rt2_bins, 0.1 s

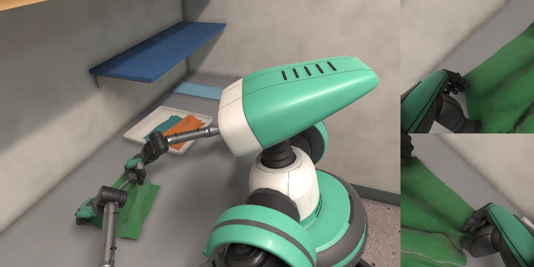R 600 -107 15, 2 1 -100, 100 5 2, 12, tips 15 38 123, 21 63 125, 4 67 125, -12 60 122, -28 62 109. L 611 99 19, 9 -1 -100, -99 8 -9, 69, tips 15 -4 125, 21 -89 126, 4 -89 125, -13 -89 122, -28 -92 108. Base. Camera 40 514 760, 35 -75 -56, -92 -39 -5

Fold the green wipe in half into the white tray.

0 128 128 128 128 128 128 219 128 128 128 128 128 128 128 128 128 128 128 128 128 128 128 129 128 128 128 130 128 33 128 129 128 128 128 128 128 128 128 128 128 128 128 128 128 128 128 128
